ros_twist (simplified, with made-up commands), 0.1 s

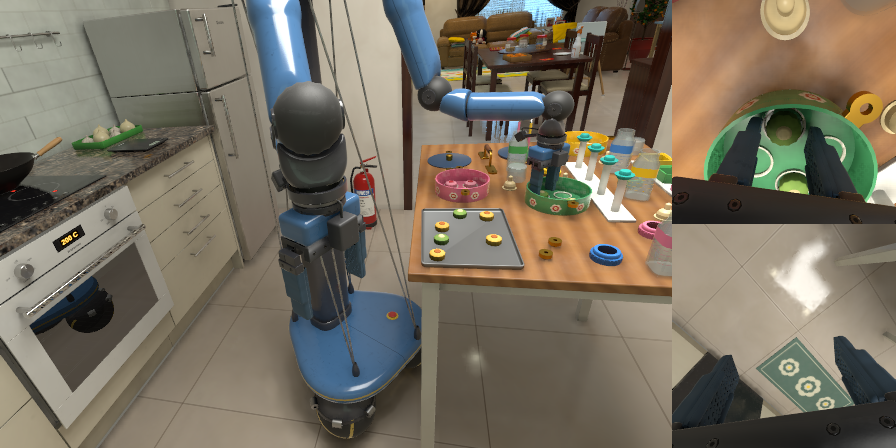R 491 -525 201, 0 0 -100, 0 100 0, 94. L 516 287 34, 0 0 -100, 44 90 0, 43. Base. Camera 800 -799 519, -63 61 -48, 73 68 -10

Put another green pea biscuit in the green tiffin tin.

right_twist: {linear: {x: 0.000, y: 0.000, z: 0.000}, angular: {x: 0.00, y: 0.00, z: 0.00}}
right_gripper: {position: 0.094}
left_twist: {linear: {x: -0.005, y: -0.079, z: 0.123}, angular: {x: 0.00, y: -0.01, z: -0.26}}
left_gripper: {position: 0.043}
cmd_vel: {linear: {x: 0.000, y: 0.000}, angular: {z: 0.00}}
